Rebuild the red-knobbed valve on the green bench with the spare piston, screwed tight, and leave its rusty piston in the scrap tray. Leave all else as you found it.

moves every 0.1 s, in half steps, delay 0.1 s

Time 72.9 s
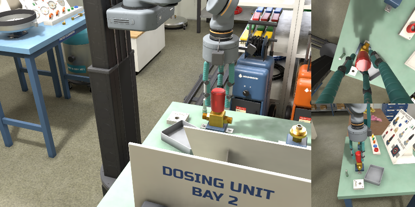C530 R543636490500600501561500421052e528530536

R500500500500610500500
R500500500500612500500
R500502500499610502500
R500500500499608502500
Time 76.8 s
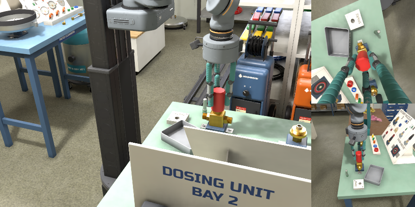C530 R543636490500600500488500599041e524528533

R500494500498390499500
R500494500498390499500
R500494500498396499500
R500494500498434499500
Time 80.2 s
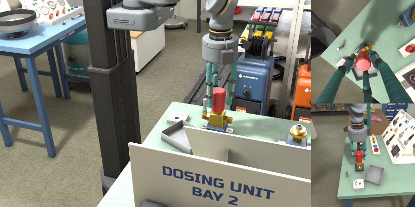C530 R543636490500600500588500453052e528529536

R500502500500610500500
R500500500500610500500
R500500500500610500500
R500500500500610500500
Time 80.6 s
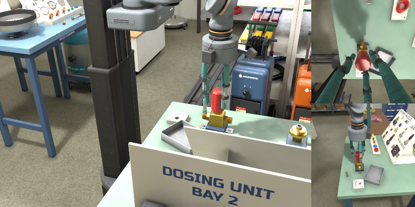C530 R543636490500600500524500403052e529531537

R500502500500612500500
R500500500500594500500
R500500500500550500500
R500500500
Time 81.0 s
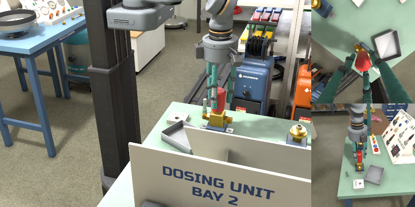C530 R543636490501600500445500416052e530533539

R500500500502502501500
R500500500502500501460
R500500500500500500460
R500500500498498499460
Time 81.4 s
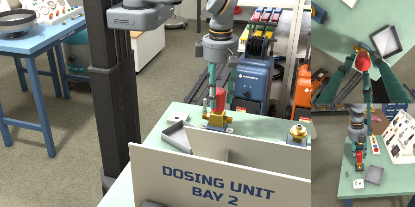C530 R543636490500600500443500418051e530533539

R500500500500498500460
R500500500500500500460
R500500500500500500490
R500500500500500500490
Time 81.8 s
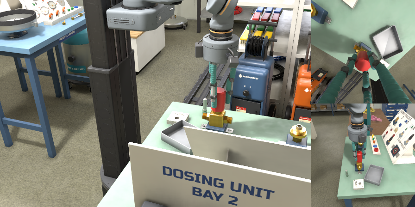C530 R543636490500600500443500418041e530533539

R500500500500500500490
hold
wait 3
R500500500500454500500
R500500500500408500500
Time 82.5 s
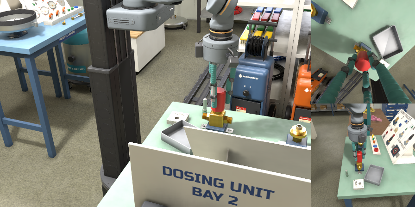C530 R543636490500600500446500416041e530533539

R500500500500390500500
R500500500499390502500
R500498500499388502500
R500498500500388500500
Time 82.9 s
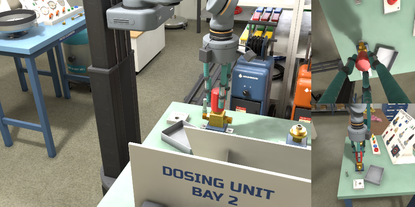C530 R543636490500600500524500403041e529531538

R500498500500388500500
R500498500500390500500
R500498500500390500500
R500498500500388500500
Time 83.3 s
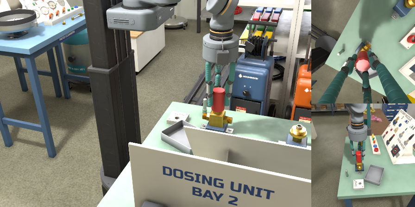C530 R543636490500600500588500452041e528530536

R500498500498388499500
R500498500498388499500
R500496500500390500500
R500496500500390500500
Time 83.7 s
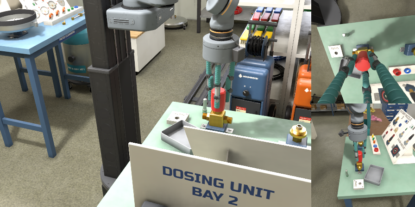C530 R543636490500600501594500533041e527529535

R500496500498388499500
R500496500498388499500
R500496500498388499500
R500496500498388499500
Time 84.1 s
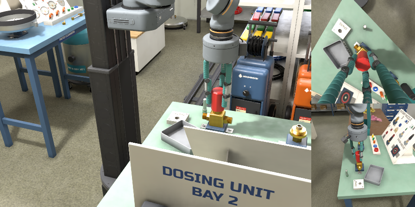C530 R543636490500600501539500592041e525528534

R500496500498388499500
R500496500498390499500
R500494500498390499500
R500494500498388499500
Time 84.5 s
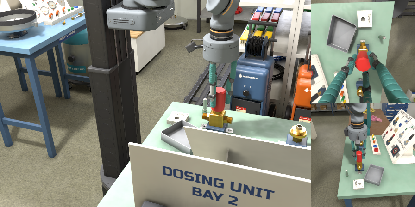C530 R543636490500600500459499591041e524527533

R500494500498388499500
R500494500498396499500
R500494500498436499500
R500494500498476499500
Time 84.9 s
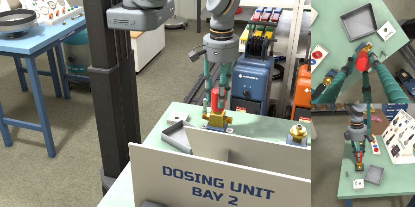C530 R543636490500600500407500536041e522527532

hold
hold
R499498502500500500500
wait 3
R500500500
hold
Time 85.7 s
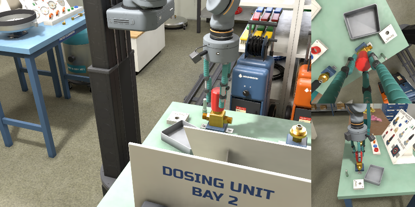C530 R543636490500600500405499532041e522527532

hold
hold
R500500500500500500511
hold
hold
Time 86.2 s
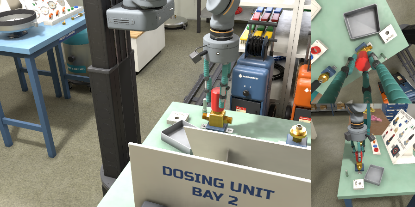C530 R543636490499600500405499532042e522528532

hold
hold
R500498500498530499500
R500496500498574499500
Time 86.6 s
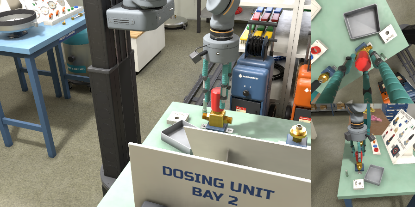C530 R543636490499600500405499532052e522528532

R500496500500602500500
R500498500501610498500
R500500500500612500500
R499500502500612500500
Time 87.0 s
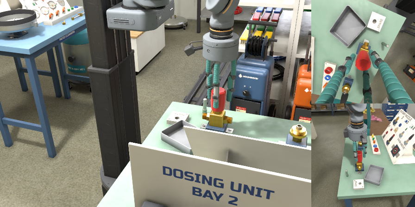C530 R543635490500600500445500584052e523527533

R500500500500610500500
R500500500500610500500
R500502500500612500500
R500502500501612498500
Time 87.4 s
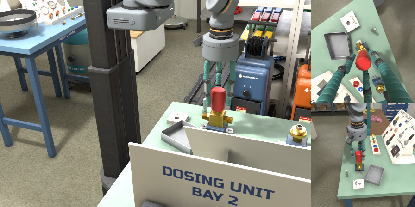C530 R543635490500600500525500597052e525527534

R500500500501610498500
R500500500500610500500
R500500500500612500500
R500500500500612500500
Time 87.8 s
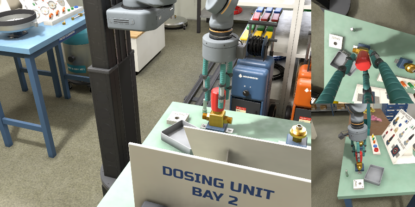C530 R543636490500600500588500547052e526528535

R500500500500610500500
R500502500500610500500
R500502500500610500500
R500500500500612500500
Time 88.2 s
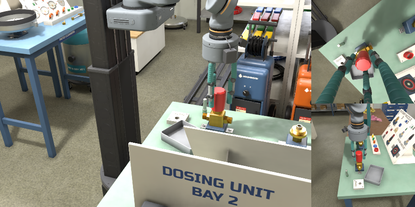C530 R543636490500600500594500466052e528529536

R500500500500612500500
R500500500500612500500
R500500500500610500500
R500500500500610500500
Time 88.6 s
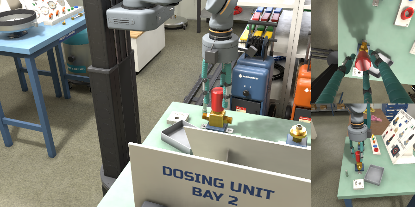C530 R543636490500600500538500407052e529531537

R500502500500610500500
R500502500500610500500
R500500500500582500500
R500500500500538500500
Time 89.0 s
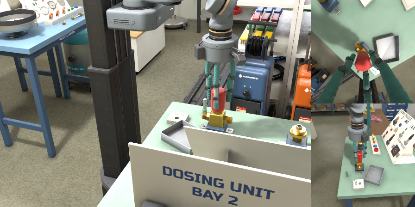C530 R543636490501600500458500409052e530533539

R500500500
R500500500500500503460
R500500500500498503460
R502500501500498500460
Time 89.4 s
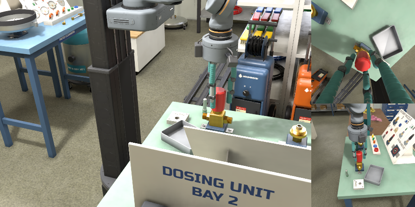C530 R543636490500600500443500418052e530533539

R500500500498500499460
R500500500500500500460
R500500500500500500490
R500500500500500500490
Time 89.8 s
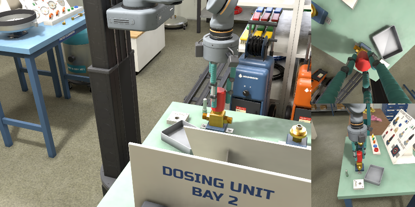C530 R543636490500600500443500418042e530533539

R500500500500500500490
hold
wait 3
R500500500500454500500
R500500500500408500500
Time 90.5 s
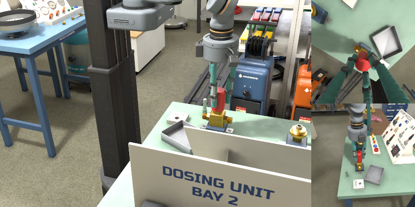C530 R543636490500600500443500418041e530533539

R500500500500390500500
R500498500500390500500
R500498500500388500500
R500498500500388500500
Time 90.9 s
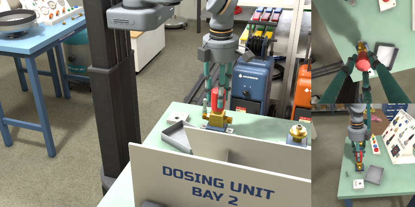C530 R543636490500600500514500401041e529531538

R500498500500390500500
R500498500499390502500
R500498500499388502500
R500498500500388500500
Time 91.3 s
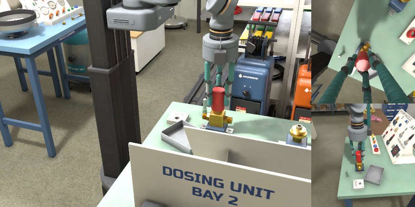C530 R543636490500600500583500443041e528530536

R500498500500388500500
R500496500499388502500
R500496500499390502500
R500496500500390500500
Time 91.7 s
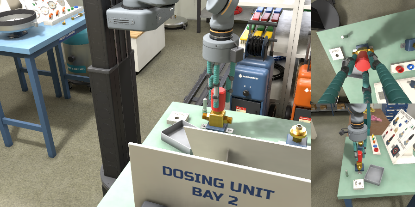C530 R543636490500600500594500533041e527528535

R500496500500388500500
R500496500498388499500
R500496500498390499500
R500496500498390499500
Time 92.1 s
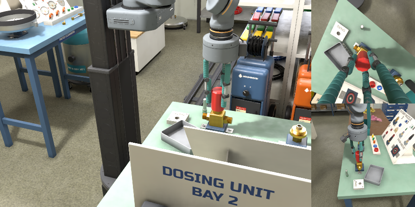C530 R543636490500600500548500588041e525528534

R500496500498388499500
R500496500498388499500
R500496500498388499500
R500494500498388499500
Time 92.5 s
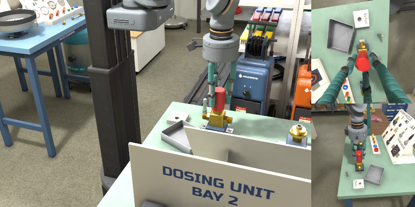C530 R543636490500600500468500595041e524527533

R500494500498390499500
R500494500498396499500
R500498500500434500500
hold
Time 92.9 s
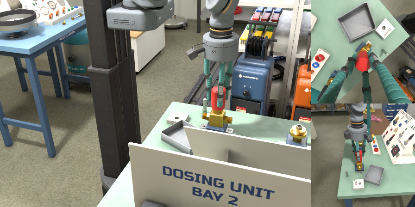C530 R543635490500600500409500542041e522527532

R500502500
hold
hold
hold
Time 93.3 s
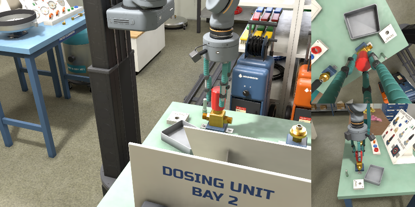C530 R543635490500600500406500533041e522527532

R500484500500504500500
R500468500500508500500
R500456500500510500500
R500450500500512500500
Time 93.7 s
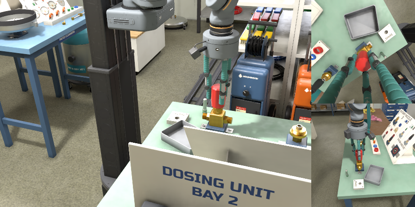C530 R543632490500600500406500535041e521525533

R500448500500512500500
R503454500500512500500
R519468501502514501500
R539484500502514501500
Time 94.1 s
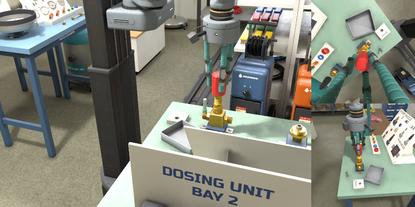C530 R543621490501600500410501544041e520521537

R563508500500516500500
R580526500500522500500
R585548501500524500500
R580564500498526499500
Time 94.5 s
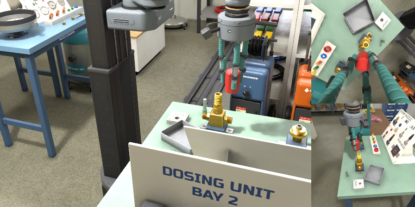C530 R555622490500600501417499555041e528526536

R569578499497526498500
R554584499497526498500
R537586499498524499500
R524584500498522499500
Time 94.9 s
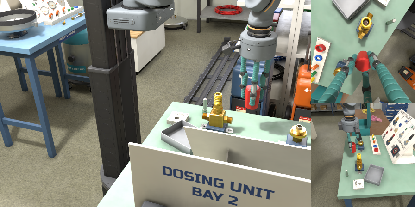C530 R570638490499600500429499570041e540540534

R511570498498518499500
R504552498500514497500
R500534497500508497500
R498520499498504499500
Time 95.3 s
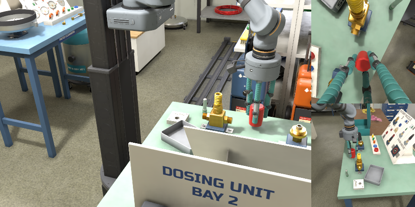C530 R574653490499600501439499580041e544551532

R500510500
hold
hold
R500500500500502500515
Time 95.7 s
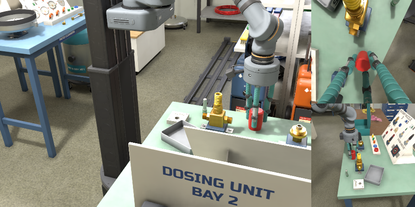C530 R573655490500600500441500581041e544553531

hold
hold
hold
hold
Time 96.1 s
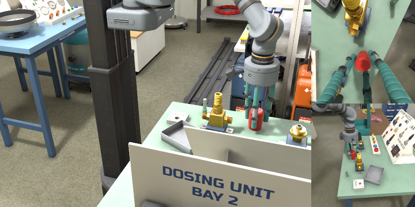C530 R574656490500600500442500581054e544552531

hold
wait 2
R500486500
R500466500
R500440500
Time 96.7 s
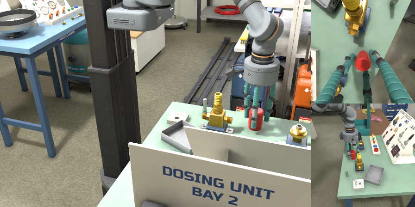C530 R574655490500600500442500581056e544552532

R497422500500500500494
R483412500
R466412500502498501489
R442422499
